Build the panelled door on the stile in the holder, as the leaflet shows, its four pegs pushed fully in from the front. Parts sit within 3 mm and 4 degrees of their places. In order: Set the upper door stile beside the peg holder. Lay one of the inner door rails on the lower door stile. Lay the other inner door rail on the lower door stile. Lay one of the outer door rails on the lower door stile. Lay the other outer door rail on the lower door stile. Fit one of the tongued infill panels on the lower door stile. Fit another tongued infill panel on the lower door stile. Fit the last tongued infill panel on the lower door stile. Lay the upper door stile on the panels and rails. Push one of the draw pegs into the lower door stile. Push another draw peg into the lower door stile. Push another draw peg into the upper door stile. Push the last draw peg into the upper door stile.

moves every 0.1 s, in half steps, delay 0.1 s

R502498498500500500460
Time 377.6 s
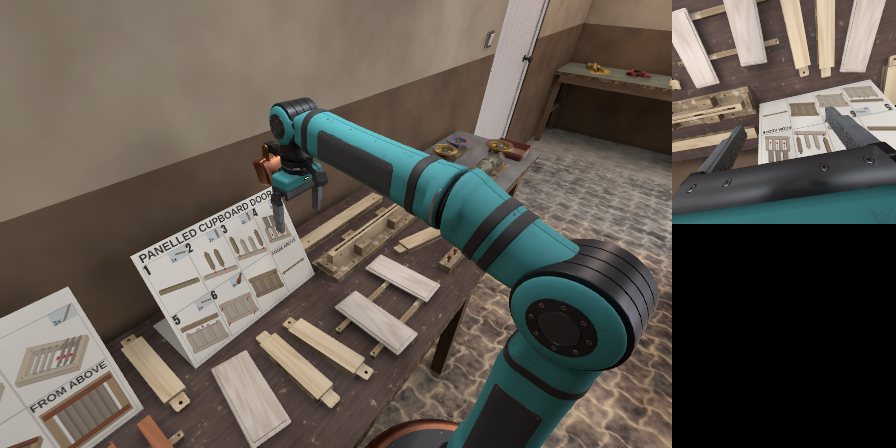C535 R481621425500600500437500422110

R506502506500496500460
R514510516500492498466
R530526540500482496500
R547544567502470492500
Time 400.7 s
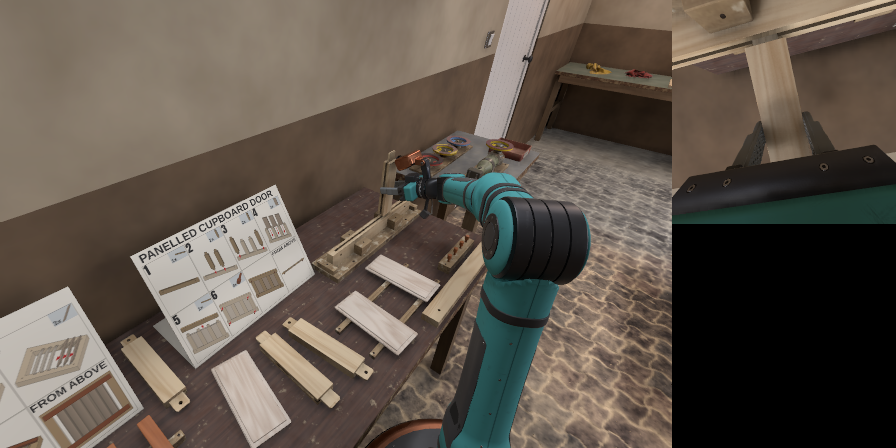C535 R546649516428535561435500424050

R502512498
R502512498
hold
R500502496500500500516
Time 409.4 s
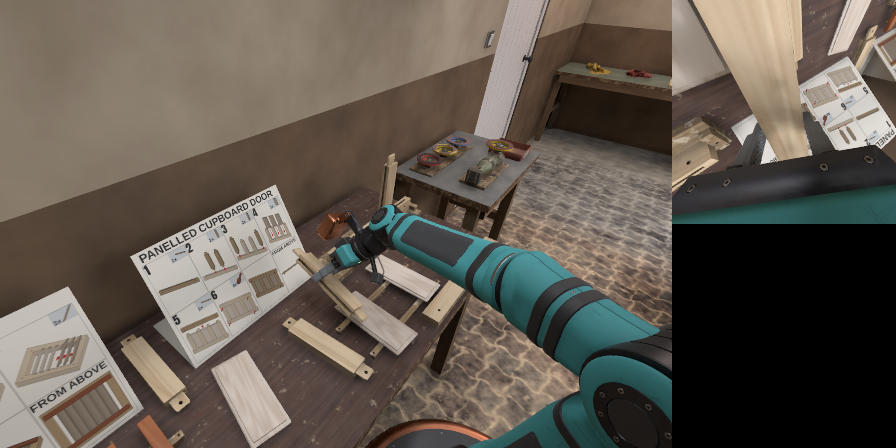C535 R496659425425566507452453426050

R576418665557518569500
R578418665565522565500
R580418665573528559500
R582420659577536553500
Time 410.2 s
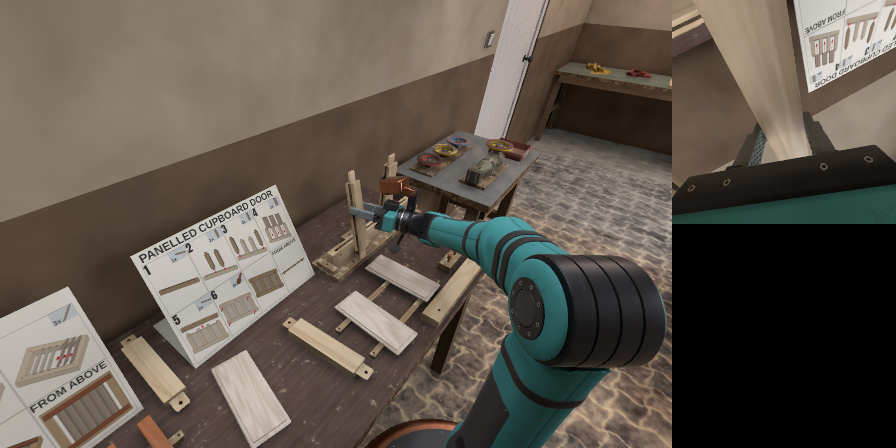C535 R519636473414492551451485414050

R539472580546538517500
R529490578
R517506570
R507518554
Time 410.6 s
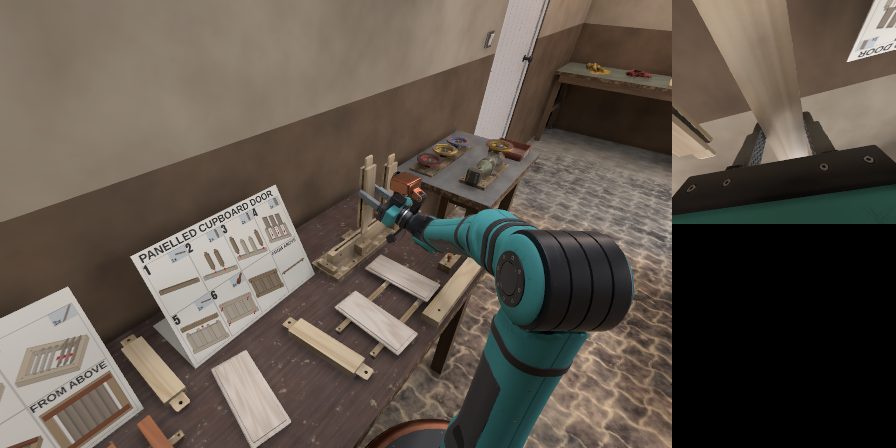C535 R526632486426472562436500423050

R498520532
hold
hold
hold
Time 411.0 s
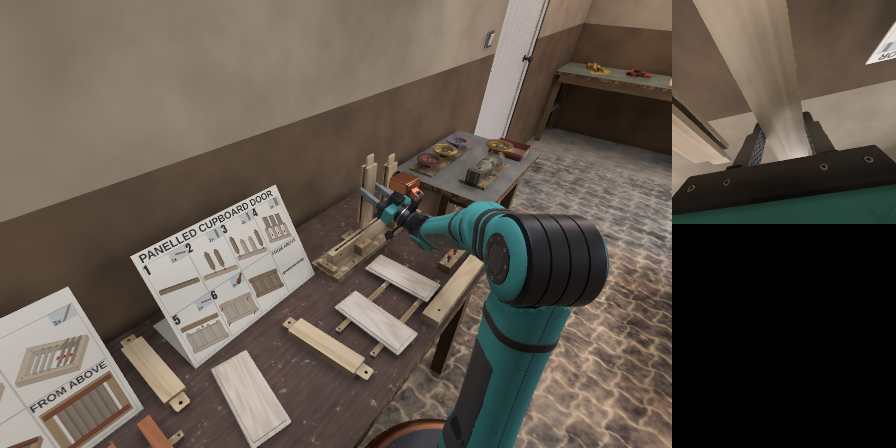C535 R526635492427471562435500424050

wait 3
R500496496
hold
hold
R498496496502500500500
R498500496
R500502496
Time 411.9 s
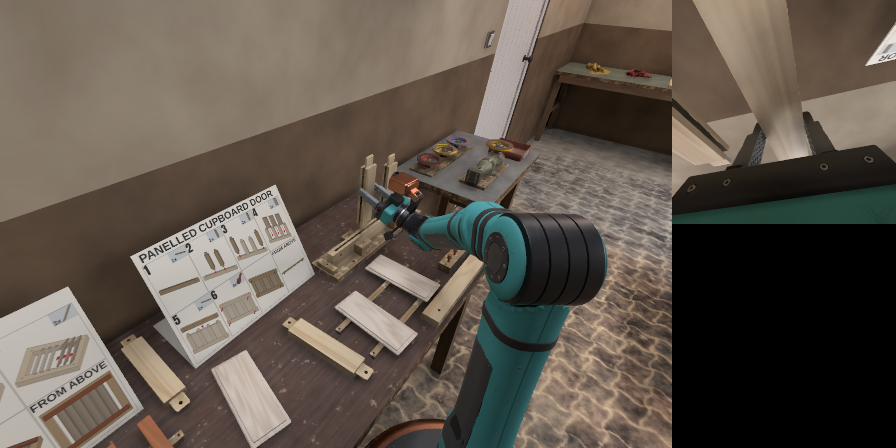C535 R526635492427471562435500424050

R500508496
R500510496
R500512496
R500512498
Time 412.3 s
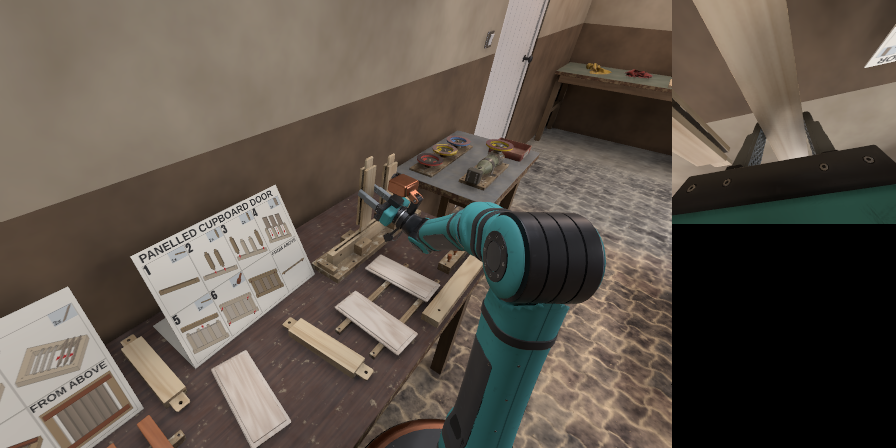C535 R526637492427471562435500424050

R500512498
R500514498
R500514498500500498500
R500514496
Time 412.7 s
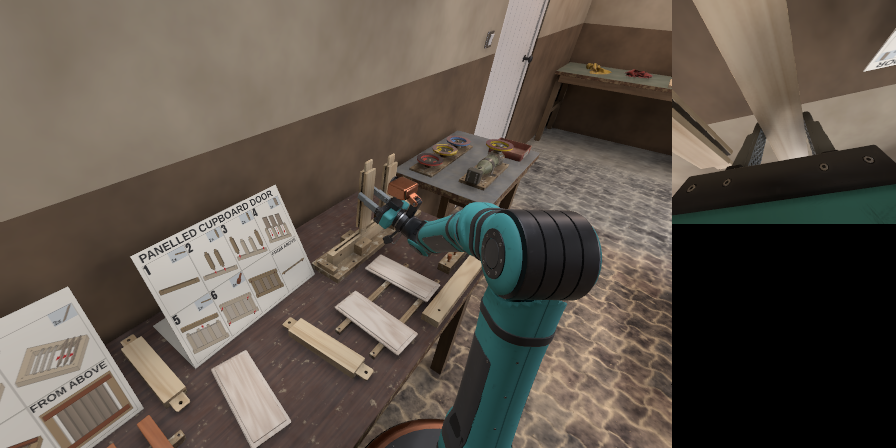C535 R526640492427471562435500424050

R500514498
R500514496
R500514496
R502512496
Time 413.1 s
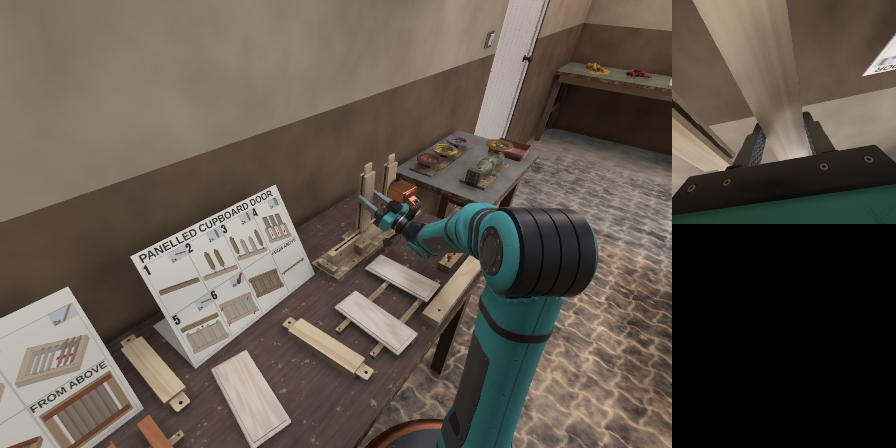C535 R526642492427471562435501424050

R502514496
R502514498
R500512498
R500508498
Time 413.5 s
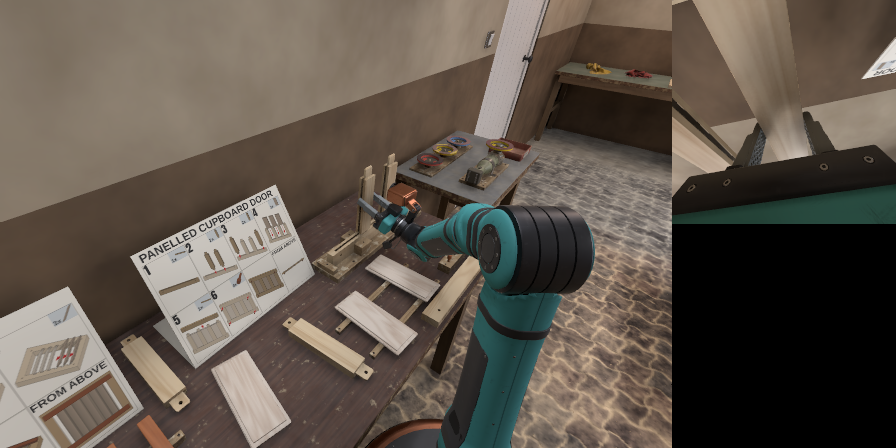C535 R526644492427471562435501424050

R500502496500500500516
hold
hold
R500498498
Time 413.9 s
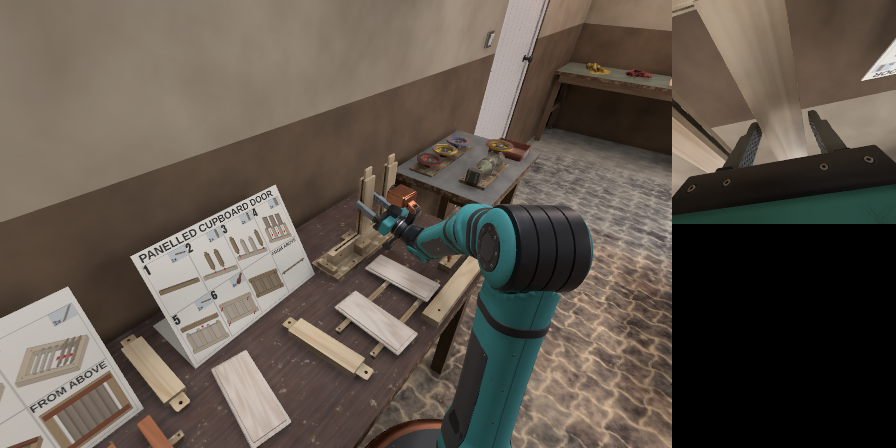C535 R526645491427471562435501424066

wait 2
R512496488
R522492476
R529490458
R525490440
R503492414500500498500
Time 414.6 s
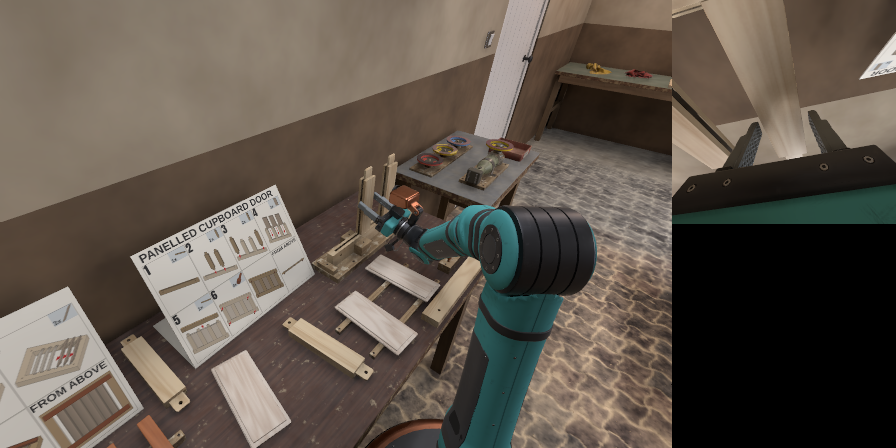C535 R529645488427471562435501424066

R477496390502496492500
R453500375506486474500
R438506371511472454492
R428512367515460434500
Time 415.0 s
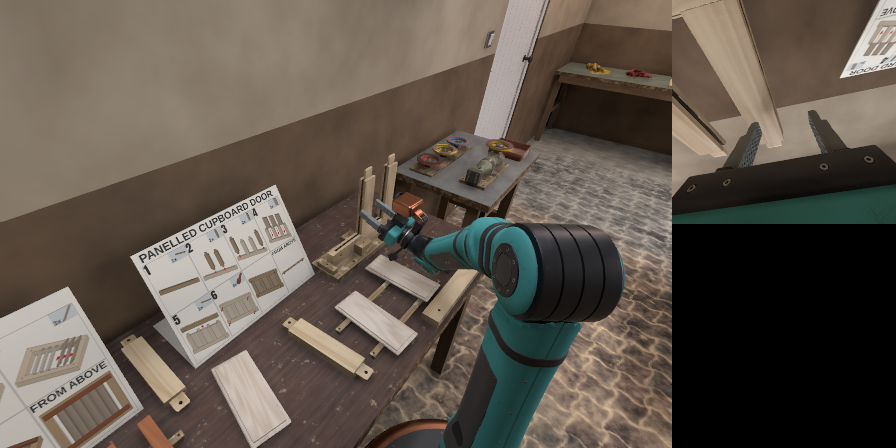C535 R526645473424474559438506422062

R422516359519452422500
R414518349525448418500
R410520339529446420500
R404520335533444422500
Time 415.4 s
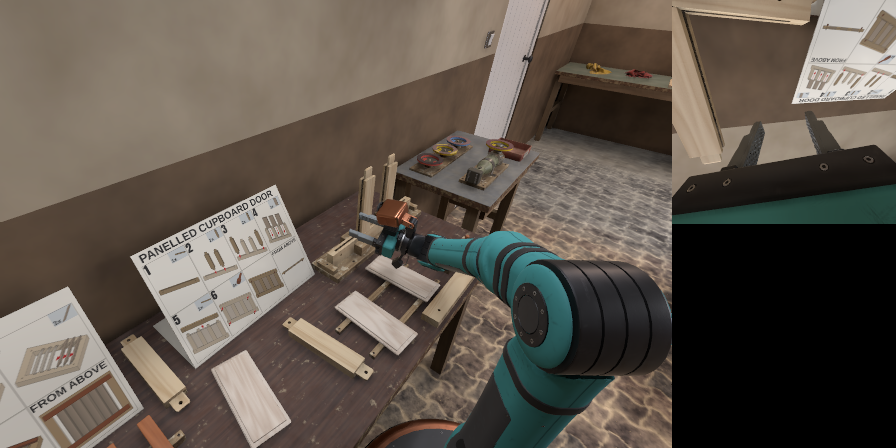C535 R513647452408502538464533413058

R402522335535440426500
R398522341539436428500
R398524349539434432500
R400524359541432436500
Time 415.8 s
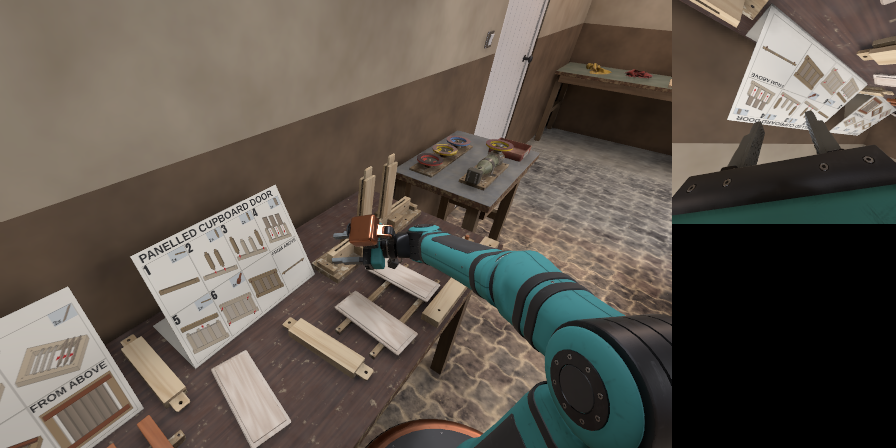C535 R500650431406529516502552415058

R400524369543430441500
R401524381543430447500
R399524391545430451500
R397524399545430455500
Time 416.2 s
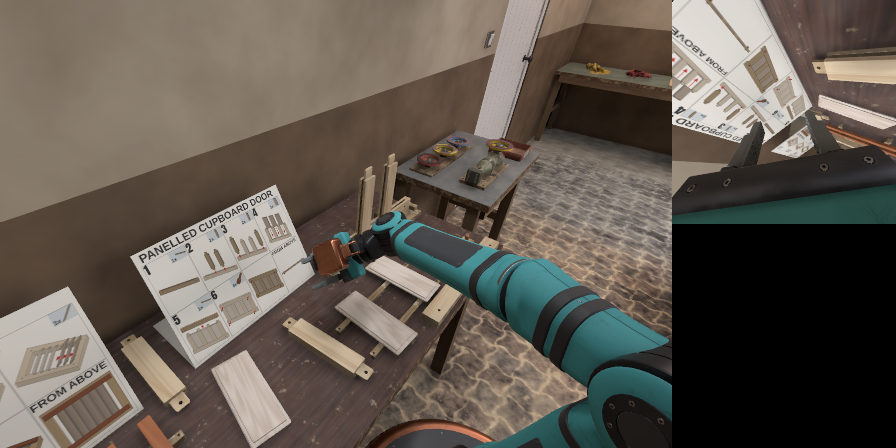C535 R485654411418557495547561436058

R395524405547430459500
R389526411546430461500
R385528417548428463500
R379528421548428465500
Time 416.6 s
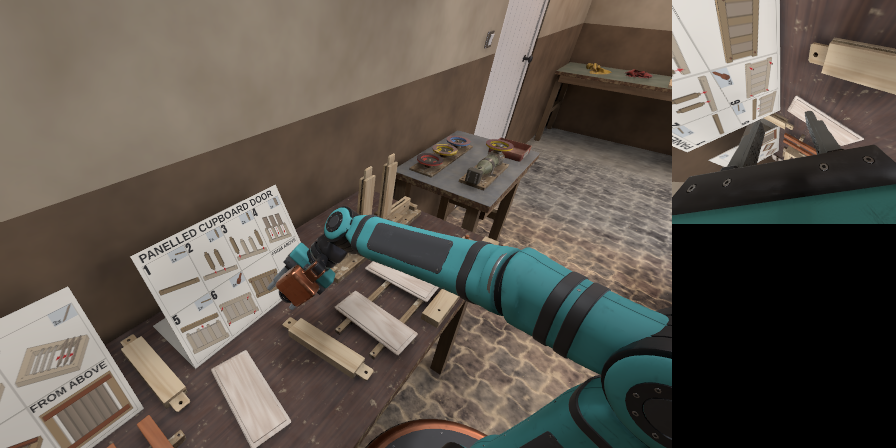C535 R467659394440579485580556478058

R371530422552428467500
R365530426554428471500
R363532430558428473500
R369530436562428475500
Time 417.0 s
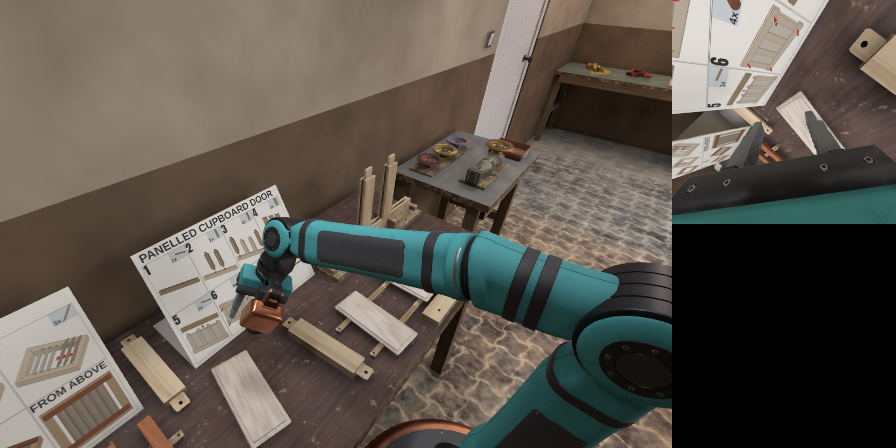C535 R448664383461592490588540524058

R381526447566430479500
R393524453566434481500
R398524459560442487500
R399526457548454489500
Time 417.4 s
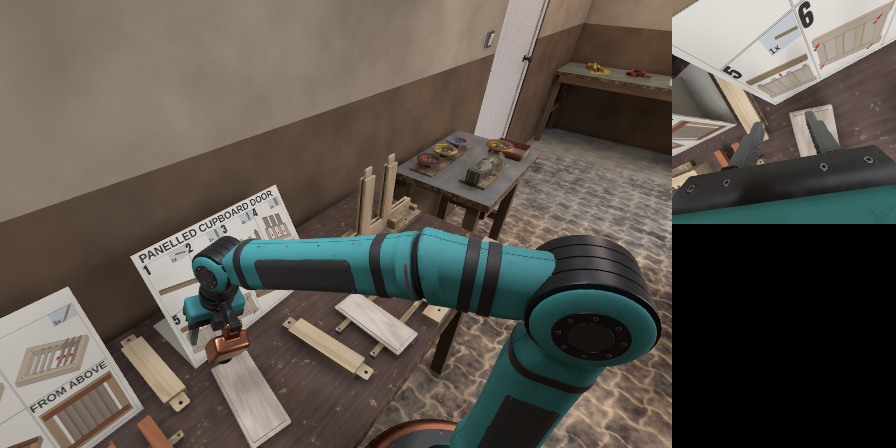C535 R432668376472596507578518560058

R395534455530472494500
R393542453
R403554457
R420558465
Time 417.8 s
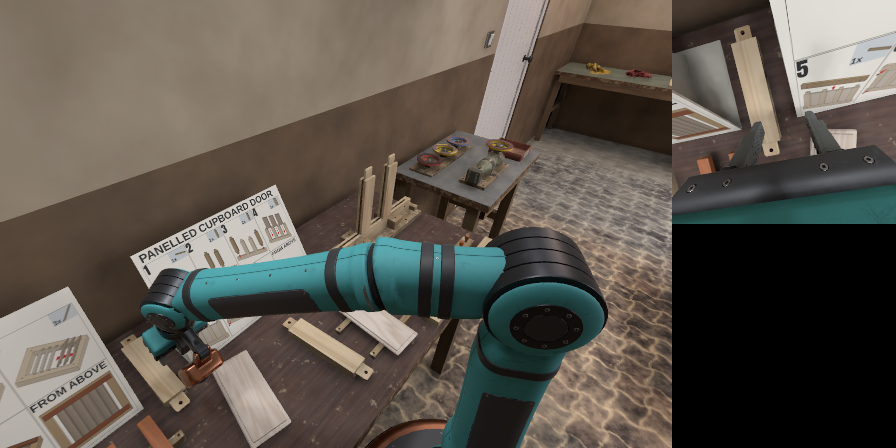C535 R414674369475594522565500576058

R448552479
R472540492
hold
R498510500
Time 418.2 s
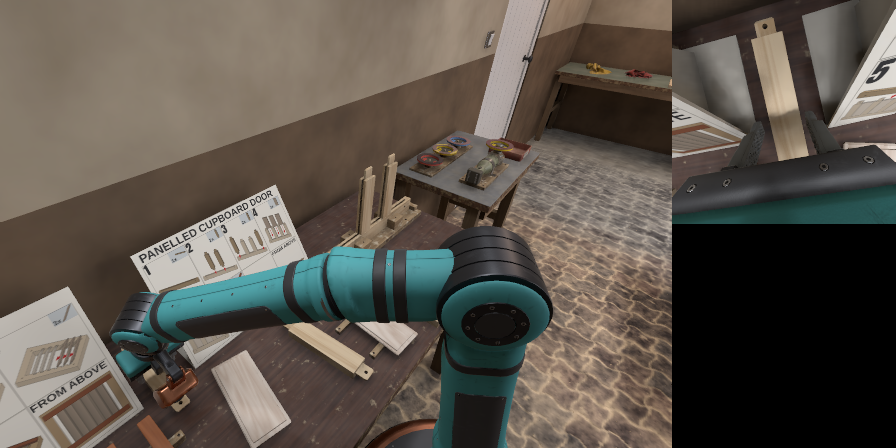C535 R405682366474594522565500576058

hold
hold
hold
hold
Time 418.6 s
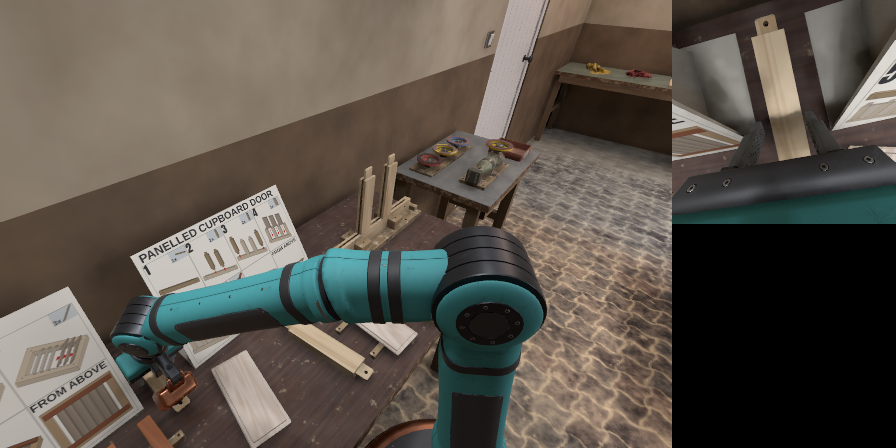C535 R405683365474594522565500576058

hold
hold
R504496502
hold
hold
R504498502
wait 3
R500506502
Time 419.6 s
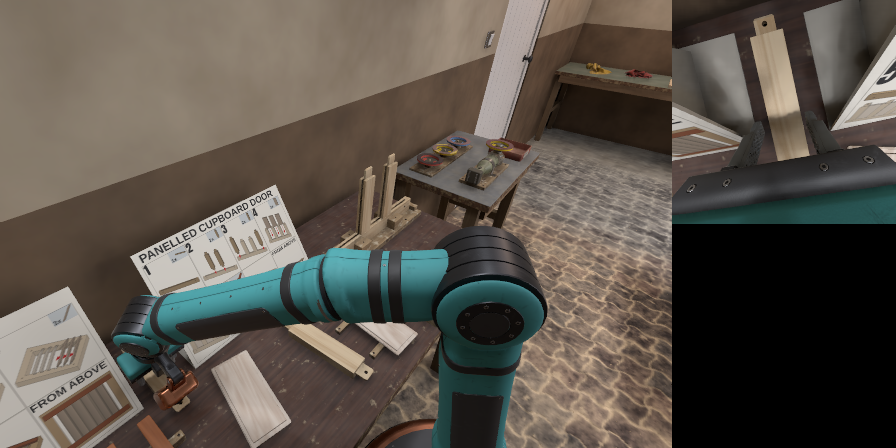C535 R405683366474594522565500576058

R498518504
R496534506
R496542506
R496540506
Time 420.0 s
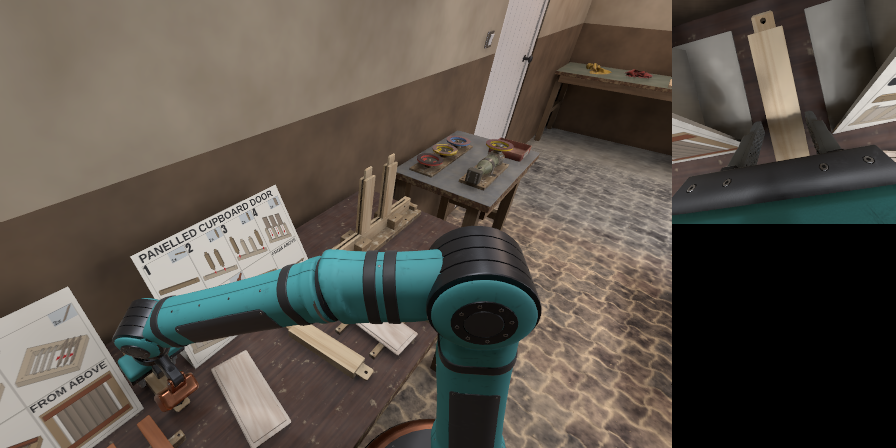C535 R404687366474594522565500576058

R498530504
R500518504
hold
hold
